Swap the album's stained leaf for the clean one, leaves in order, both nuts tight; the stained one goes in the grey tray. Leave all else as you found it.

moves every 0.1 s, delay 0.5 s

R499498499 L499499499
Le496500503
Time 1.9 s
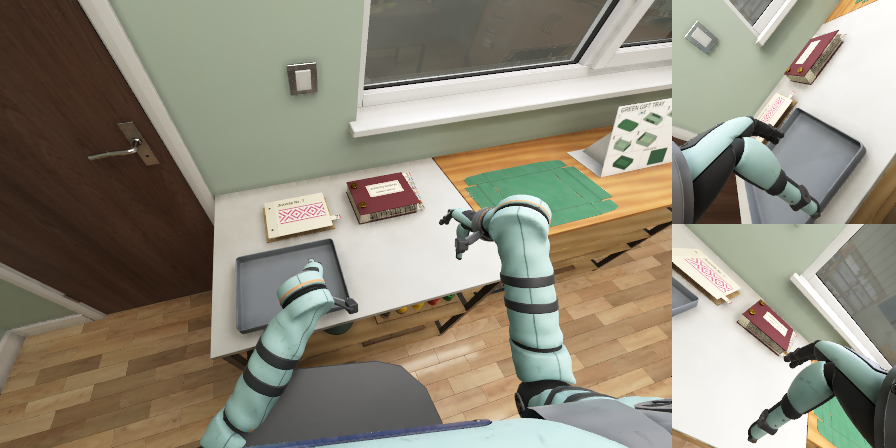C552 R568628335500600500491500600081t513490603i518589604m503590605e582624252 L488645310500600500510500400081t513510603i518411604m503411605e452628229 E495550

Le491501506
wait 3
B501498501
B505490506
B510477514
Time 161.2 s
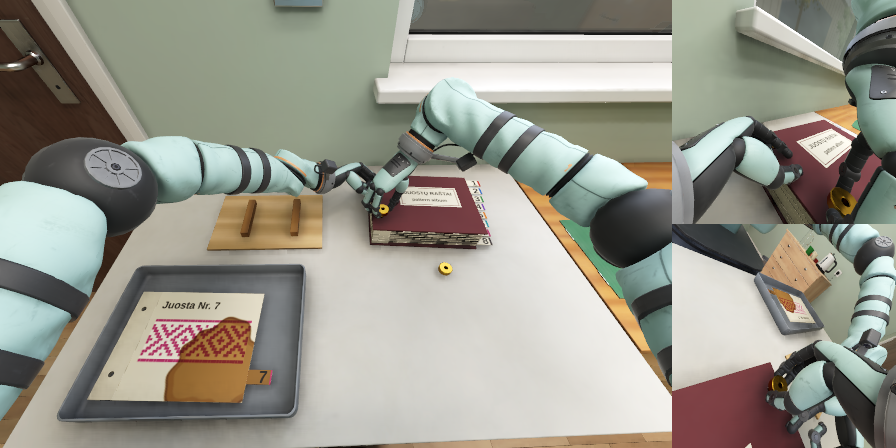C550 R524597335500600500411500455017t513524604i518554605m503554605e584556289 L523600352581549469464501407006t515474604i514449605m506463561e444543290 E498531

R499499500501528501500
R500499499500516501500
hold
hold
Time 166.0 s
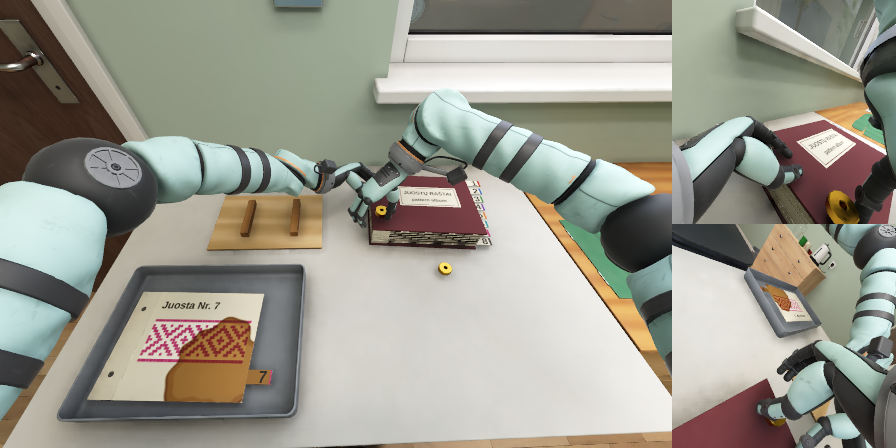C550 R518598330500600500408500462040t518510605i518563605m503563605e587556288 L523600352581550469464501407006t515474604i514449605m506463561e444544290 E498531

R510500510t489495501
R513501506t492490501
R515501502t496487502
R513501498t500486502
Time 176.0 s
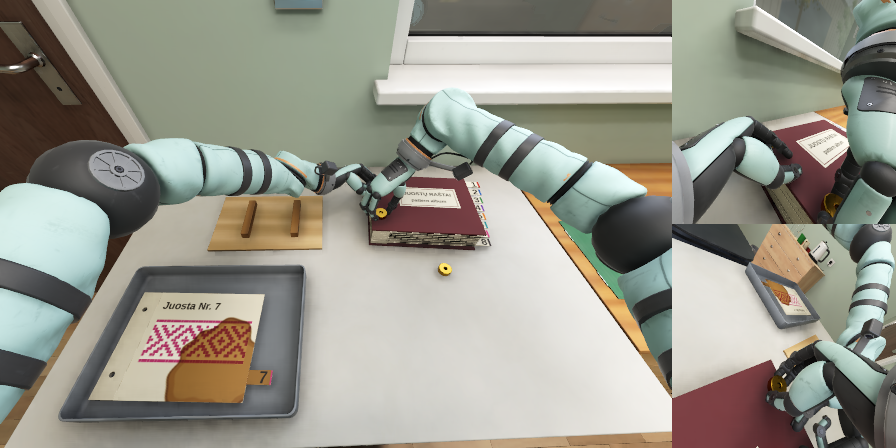C550 R523599336500600500406500466017t513524604i518553604m503553604e586558288 L523601352581549469464501407005t515473604i514449605m506463561e444544290 E498531

R501500501500540500500
R501500501500541500500t507521493
R501500501500542500500
R501500501500542500500
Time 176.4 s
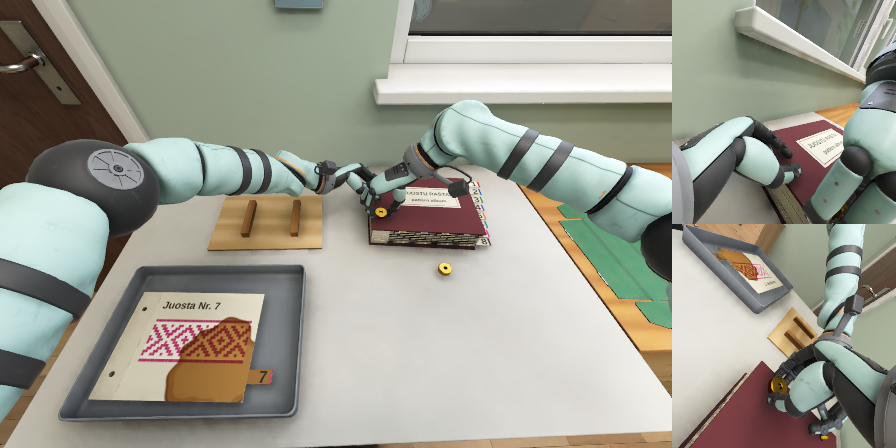C550 R523599336500600500402500517017t511523604i518553605m504553605e597554283 L523600352581550469464501407004t515473604i514449605m506463561e444544290 E498531

R500499500500542500500
R500499499501540499500t511521493i499484494
R500499499501537499500
R500499500500534499500t514520493i498483493e478491512
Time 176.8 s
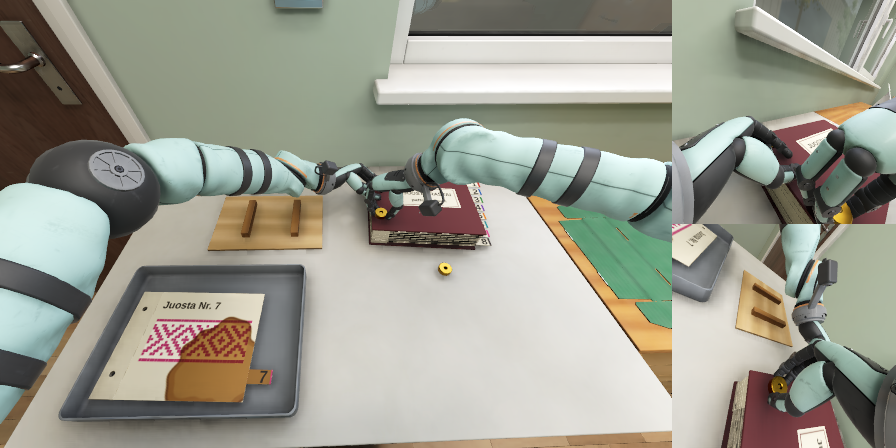C550 R523599336500600499424501565017t510524604i518553605m503553605e601549281 L523601352581549469464501407004t515473604i514449605m506463561e444544291 E498531

R501499500500531499500
R501499500500527499500
R500499499500522499500m501496499
R498499499500513500500
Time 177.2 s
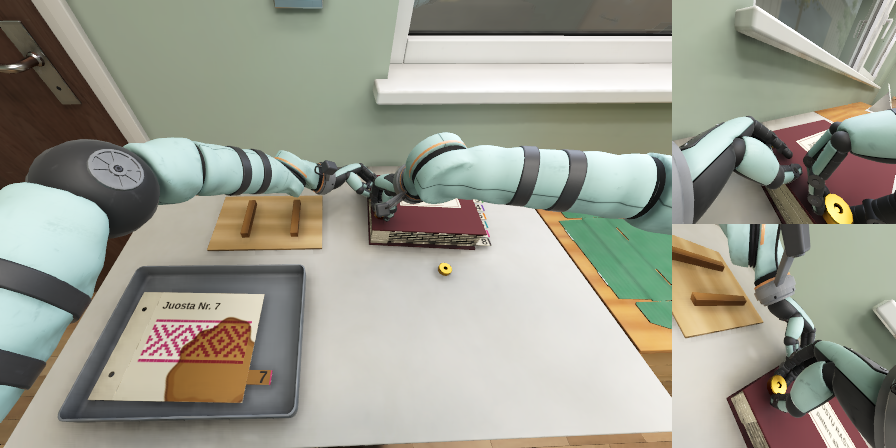C550 R523599336500600500475500597016t507525603i519554605m503552604e598544282 L523600352581549469464501407005t515473604i514449605m506463561e444544290 E498531

Rt512521492m500500501
hold
hold
Rt507511497i500491497
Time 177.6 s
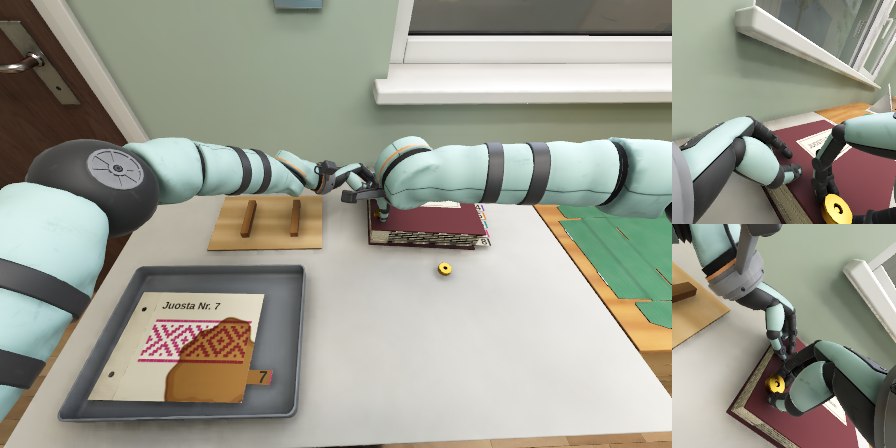C550 R524599336500600500519500598015t510524604i517554605m503549603e589541287 L523600352581550469464501407005t515473604i514449605m506463561e444544290 E498531

Rt500499500i500499500 L500502498
Ri500501500m500501500
Rt501498500i500501500m500502500 L499501498
Rt502498500i500502500m501503500
Rt502498500i500503500m501503500 L499500498
Rt503493500i500508500m501511500
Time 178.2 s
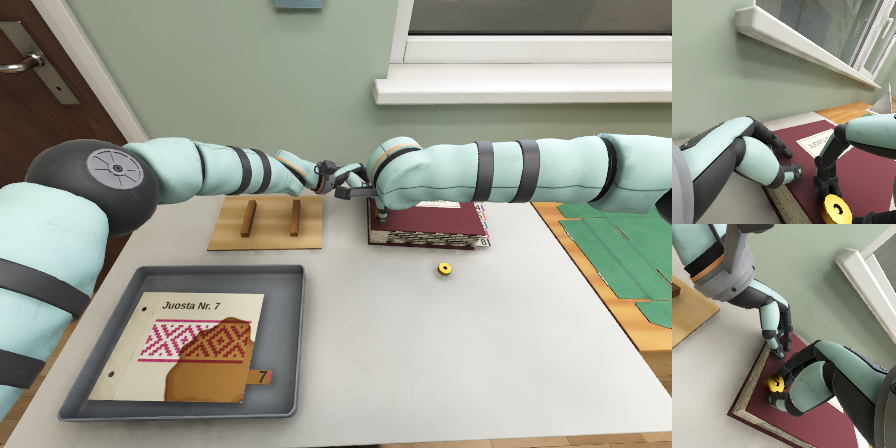C550 R524599336500600500526500597015t510524604i517554605m503549604e587540288 L523600352581550469464501407005t515473604i514449605m506463561e444544290 E498531

R499498499t503493500i501509499m500513500 L499499498
R500493499t502496501i501509500m499510501 L499496498
R501488498500499500500i501502500m499503501 L499492497500499500500
R507483493500493500500i500499501 L499492495500494500500t499501501i499499501m499500501
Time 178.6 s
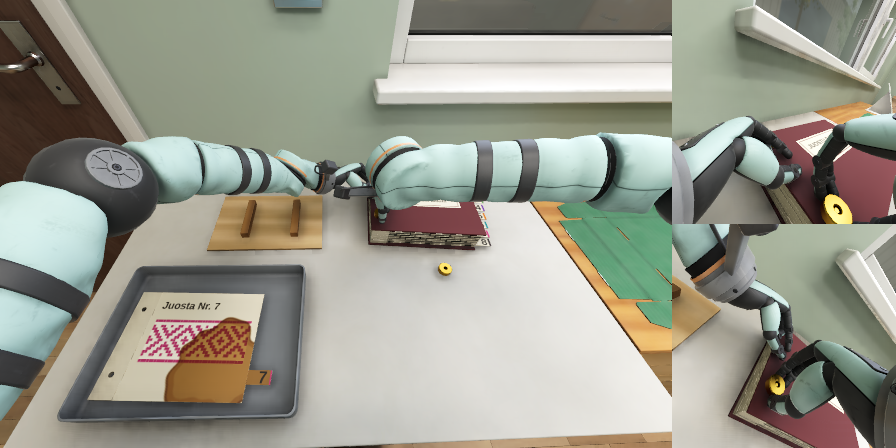C550 R523599336500600500526500597020t509521604i517556605m504552604e587540288 L523600352581550469464500407005t514473604i514449605m506463561e444543290 E498531

R514481487500485500500i500497500 L499495492500488500500
R522488481500477500500 L500499490500486500500i500499500
R528495477500471500500 L502501488499487500500m500500501
R531499475500468500500 L501501488499487500500
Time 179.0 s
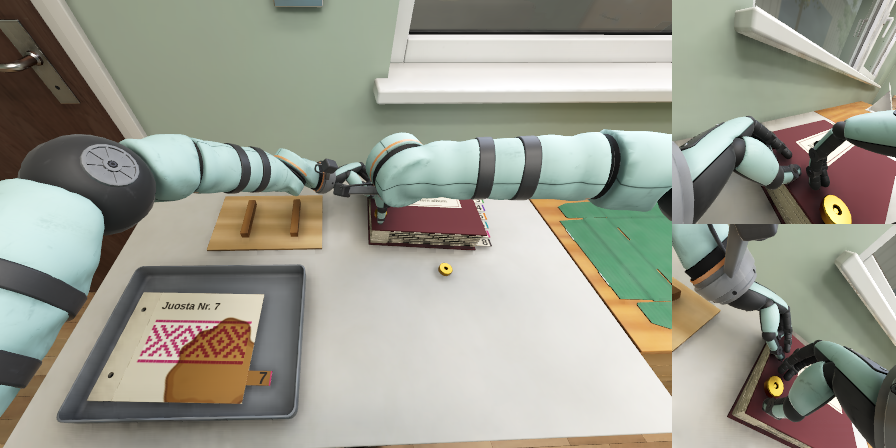C550 R523598335500600500526500597037t512515604i517565605m504564605e587539287 L523599351581550469464500407005t513473604i513449605m506463561e444542290 E498531

R524500481500475500500 L498498492500490500500
R511499491 L496496498501495499500
L500498498501499499500
hold
